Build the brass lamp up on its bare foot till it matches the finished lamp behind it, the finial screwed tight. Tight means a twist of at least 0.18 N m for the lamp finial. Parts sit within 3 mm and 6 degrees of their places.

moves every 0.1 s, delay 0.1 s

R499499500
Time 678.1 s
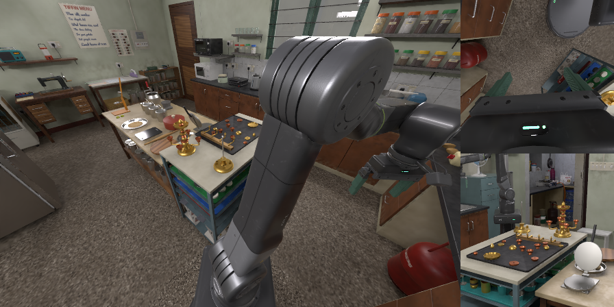C538 R609597325500600500400500508110e524512298

B501498502
B504494508
B509487515
B514480523
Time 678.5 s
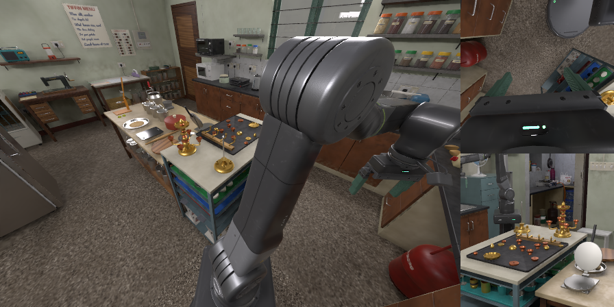C538 R610596325500600500400500508110e525512298

B519474530
B523468537
B526463544
B530459550
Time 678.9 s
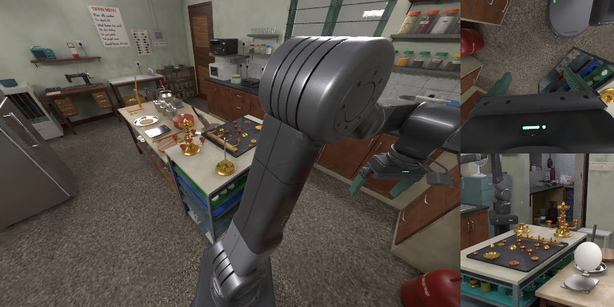C538 R610596325500600500400500508110e523512297

B534455554
B537451559
B539449563
R499500501 B541447565
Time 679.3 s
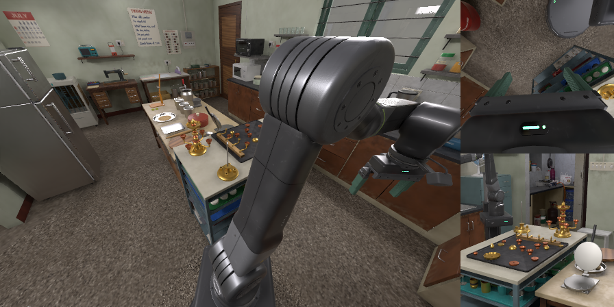C538 R609597325500600500400500508110e522512296

B542445567
B543443569
B543443569
B542444568
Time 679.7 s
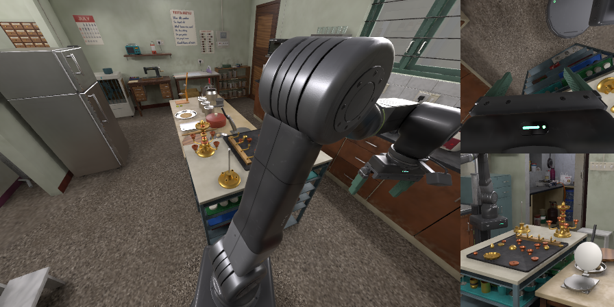C538 R609597325500600500400500508110e522512296

B541446566
B540448564
B538450560
B535453556
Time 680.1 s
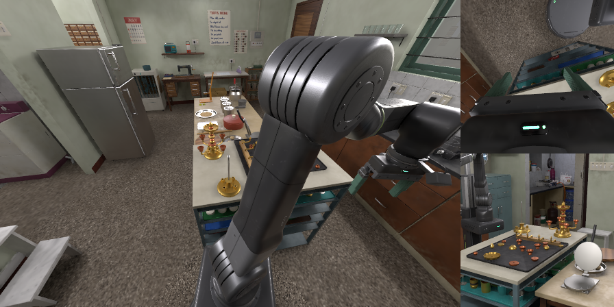C538 R609597325500600500400500508110e522512296

B532457552
B528462546
B524467540
B520472533
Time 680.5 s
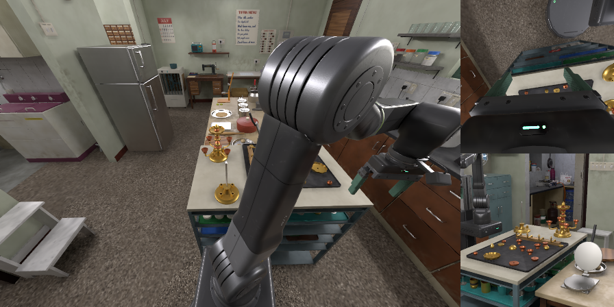C538 R609597325500600500400500508110e522512296

B515478526
B511484519
B506491511
hold
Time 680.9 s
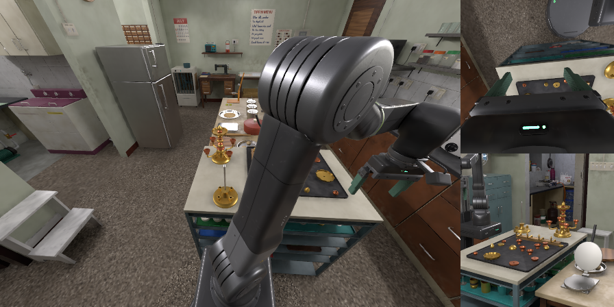C538 R609597325500600500400500508110e523512297

hold
hold
hold
hold
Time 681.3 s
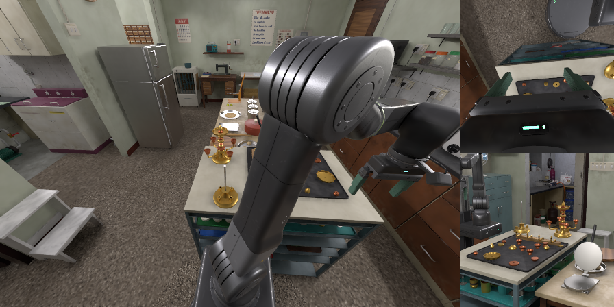C538 R609597325500600500400500508110e524512298

hold
hold
R488507512501493500493
R477515524501485500484
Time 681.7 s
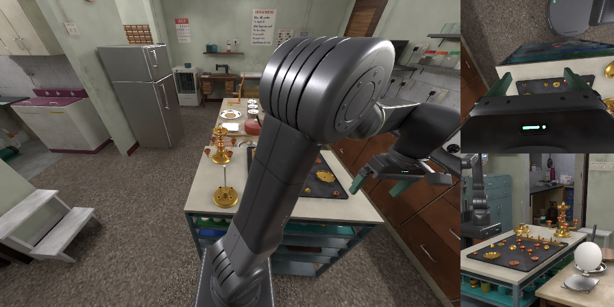C538 R609597326500600500400500507110e524512298

R470520532501480500500
R468522536502479500479
R467523537502478500500
R466522537502477500491
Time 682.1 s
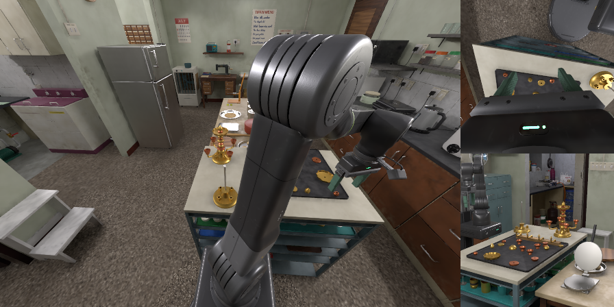C538 R597606340499600502403500477085e521512300

R466522537502477501500
R466523537502478501491
R467524537502478501500
R466523537502477502491
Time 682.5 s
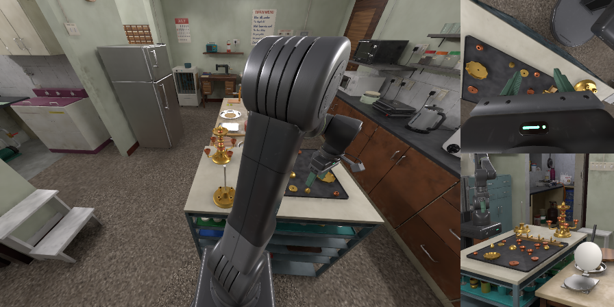C538 R582616356498600504416500446067e520512304

R466523536502477502500
R466523536502477502491
R467523537502478502500
R467523537502478501491
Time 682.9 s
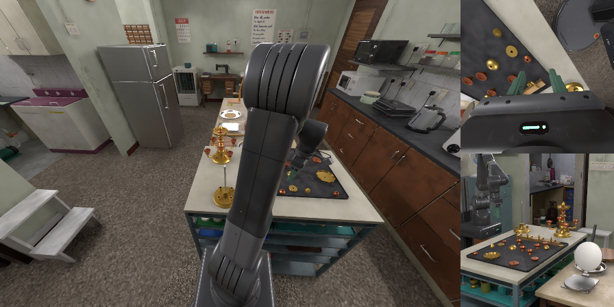C538 R568627372494600504440499420049e520514313

R467523536502477501500
R466522536501477502487
R467522536501478502500
R469522534501479502500
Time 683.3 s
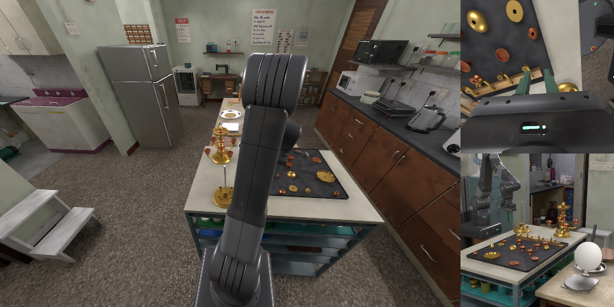C538 R554637388491600502470499404027e520518326

R475517526501483502500
R483511518501489502500
R492505508501495501500
R497501502
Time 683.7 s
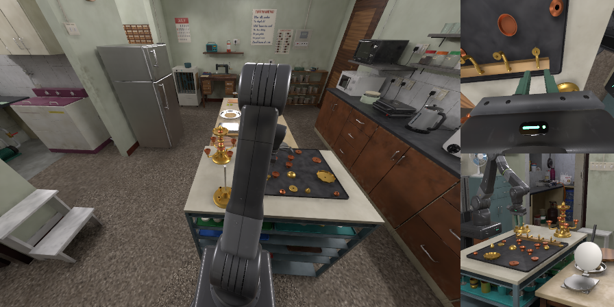C538 R544644398488599501492500400027e518523337

hold
R500499499500500500500
hold
hold
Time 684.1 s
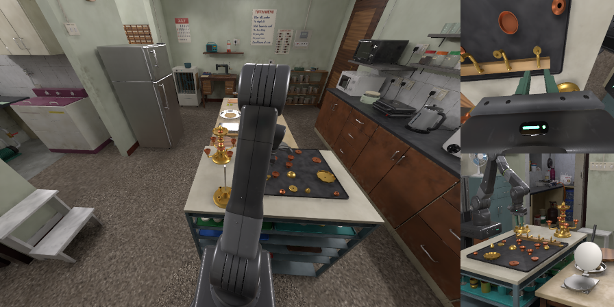C538 R544644399488599501493500400027e518524338

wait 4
R499498498
hold
hold
hold
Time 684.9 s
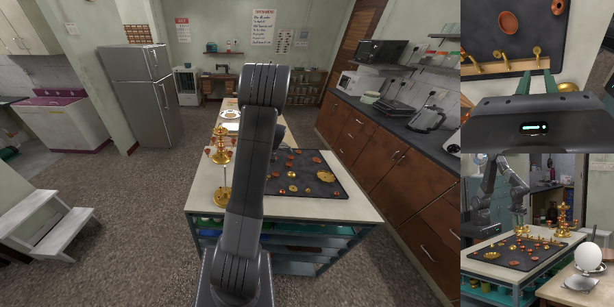C538 R544644398488599501492500400027e518524337

R501514498
R502529497
R501535497
R500532497
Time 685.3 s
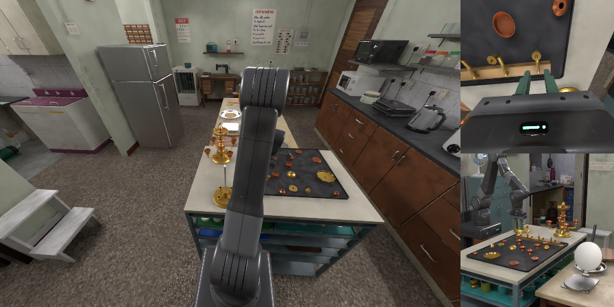C538 R545652398488599500492500400027e519526341

R500525498
R500517499
R499508499
hold
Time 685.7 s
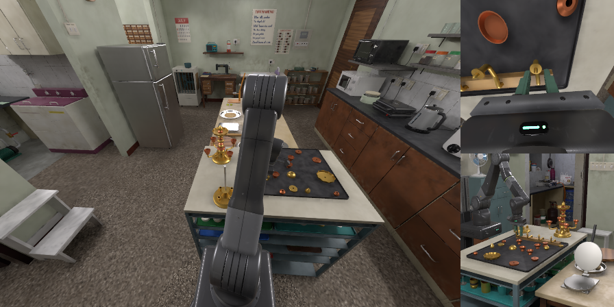C538 R545662398488599500492500400027e521531348

hold
R500499499500500500472
hold
hold
hold
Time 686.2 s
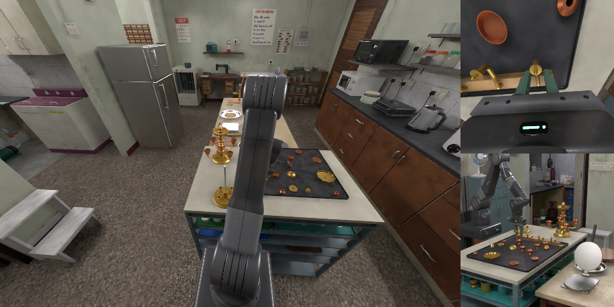C538 R545662398488599500492500400017e521531348

hold
hold
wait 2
R499482499
R499464498
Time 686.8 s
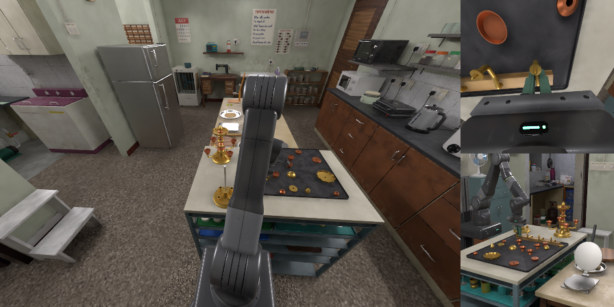C538 R545662397488599500492499400008e521531348

R496452496501501500500
R491452491500505500500
R479466481500512500500
R467484471500518500500
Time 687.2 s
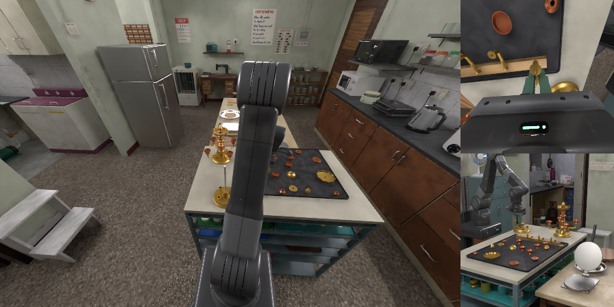C538 R543644396488599502489500401008e517523335

R462497465500521500500
R461504463500522500500
R461507463500522500500
R461507463499522501500
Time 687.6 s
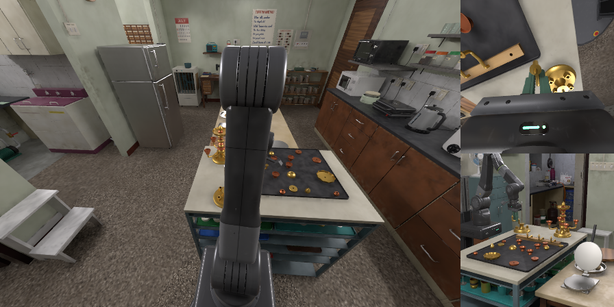C538 R526642380490599506456501410008e509515321

R461506464499522501500
R463506466500521500500
R471504472500517500500
R480503481500512501500
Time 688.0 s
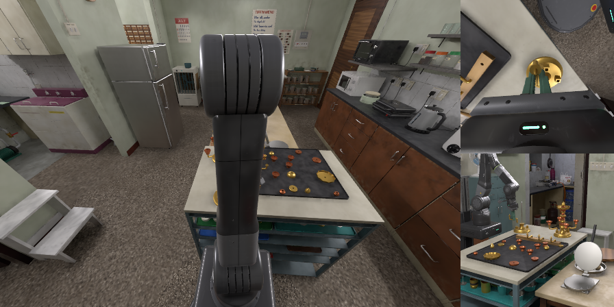C538 R509645366492599509430501428008e503512308

R491502491500506501500
R497500497
hold
hold
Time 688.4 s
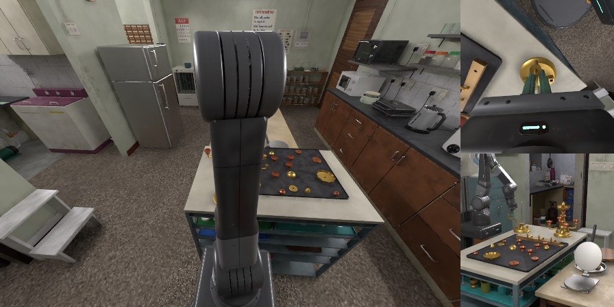C538 R505645362492599509425500434008e502511304

hold
hold
R501500501
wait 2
R500500500
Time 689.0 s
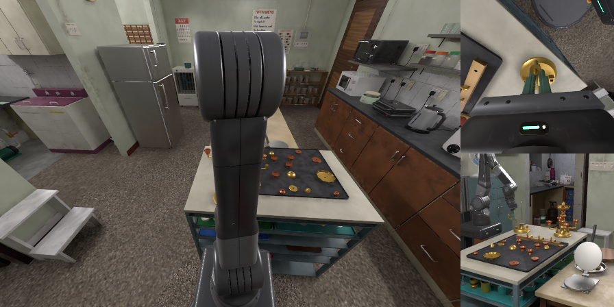C538 R506645362492599509425500434008e502511304

hold
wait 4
R500507500500501500500
R499513500499501500500
R499515500499501500500
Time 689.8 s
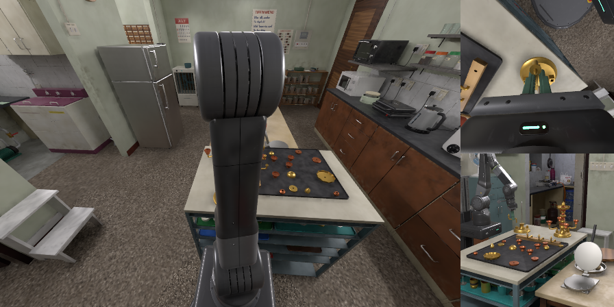C538 R506647363492599509425500434008e501512306

R500512500
R500511499
R500510500
R500513500
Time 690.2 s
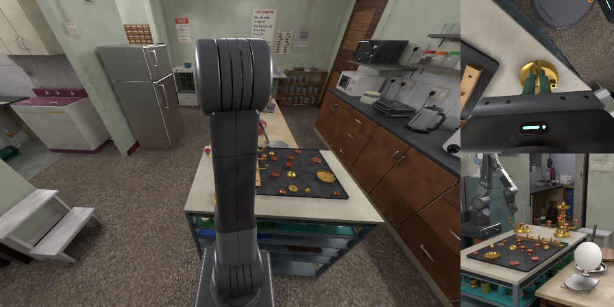C538 R505653363492599508424500435008e500513313

R500514500
R500509500
hold
hold
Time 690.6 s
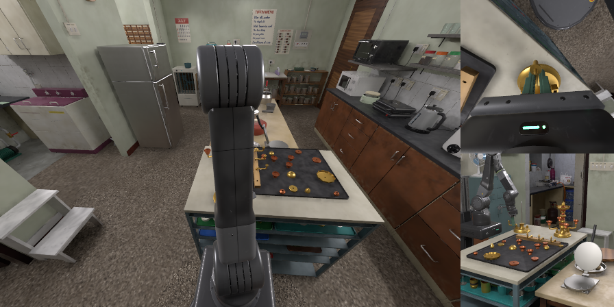C538 R506658362492599508424499435008e499515320

R500500500500500500519
hold
hold
hold
hold
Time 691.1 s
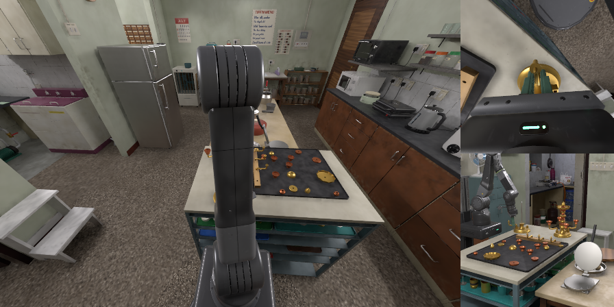C538 R506658363492599508424499435023e499515320

R500500499
R501491498
R502474498
R508465504501497500500
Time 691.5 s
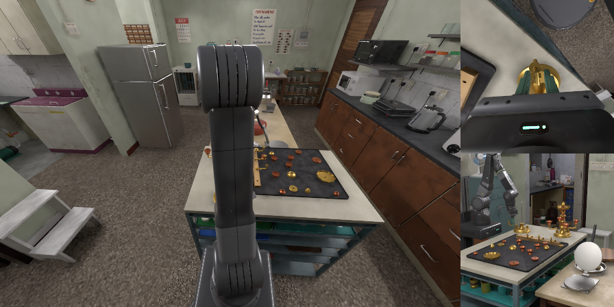C538 R506656362492599508424499435027e500515318

R517466516501492500500
R524478530500488500500
R527493540500485500500
R529503544500483500500
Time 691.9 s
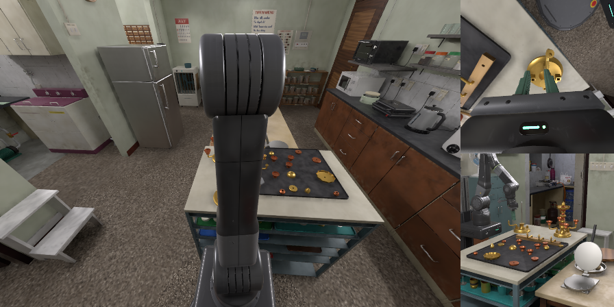C538 R511644368491599509430500429027e503512309

R529506545500483499500
R529506544500483499500
R529505543500483500500
R530505543500484500500
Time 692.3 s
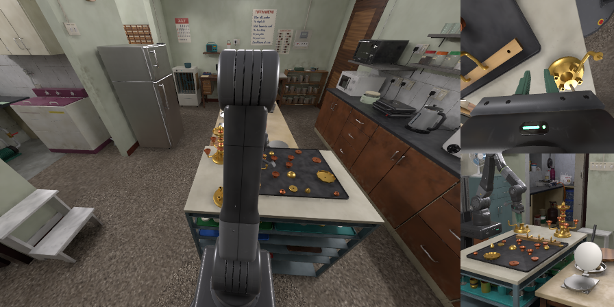C538 R525645388490599505452500412027e509518327

R530505543501484500500
R529505543501483500500
R528504542501483500500
R524504536501486499500
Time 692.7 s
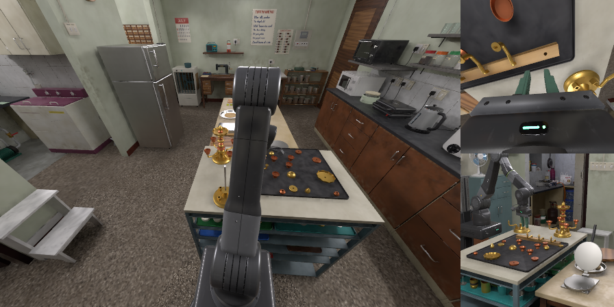C538 R538647407488599502476499403027e516527343

R518502527500490499500
R511501516500494500500
hold
hold
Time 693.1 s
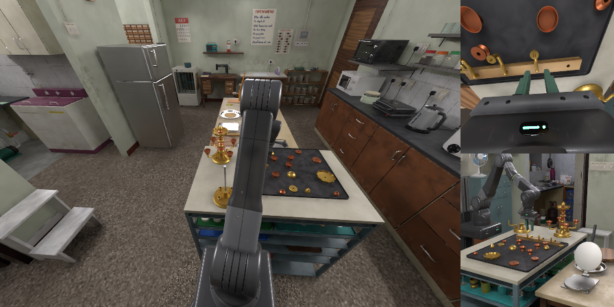C538 R546649420488599500492499400027e520535353

hold
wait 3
R499499499
hold
R499499498
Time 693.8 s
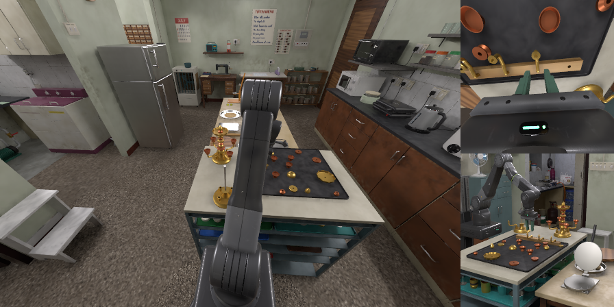C538 R546649420488599501492500400027e521535353

hold
hold
R500511499
R500522499
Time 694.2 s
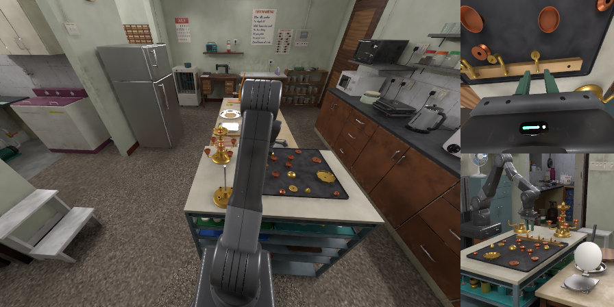C538 R546649420488599501492500400027e520535353

R500526500
R499522500
R499517499
R499512498
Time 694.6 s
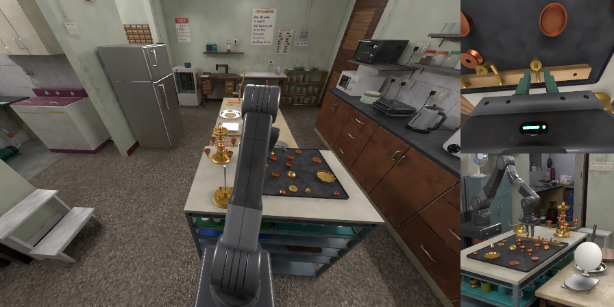C538 R546660420488599500492499400027e522539358

R500506499
hold
hold
R499499499501500500472
hold
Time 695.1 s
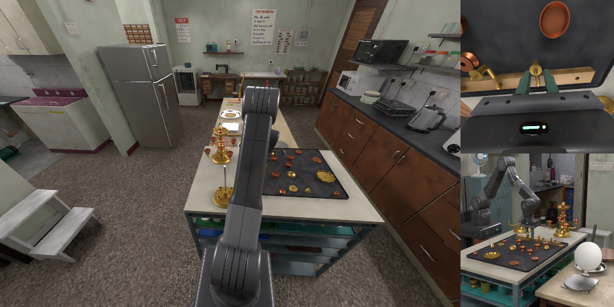C538 R546662420488599501492500400027e522541359

hold
hold
hold
hold
